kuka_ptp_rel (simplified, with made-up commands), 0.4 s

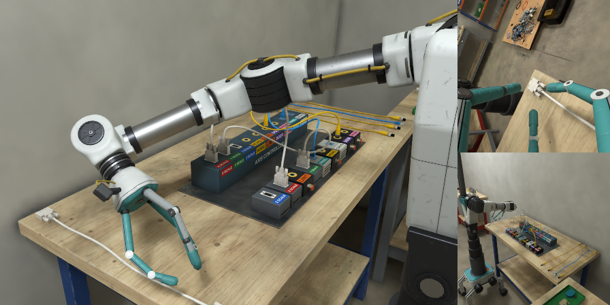R joints 77 -7 -104 45 -45 101 -122, 351 200 72, -82 10 -57, 56 -7 -82, 46, tips 0 -30 199, 25 15 199, -26 14 199. Torso joints 374. Base. Camera -22 609 532, 53 -74 -41, -82 -58 0

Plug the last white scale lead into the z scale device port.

PTP_REL {A1 -1.76, A2 -3.28, A3 -1.59, A4 -6.31, A5 -0.44, A6 3.49, A7 -4.13}
GRIP(46.9)
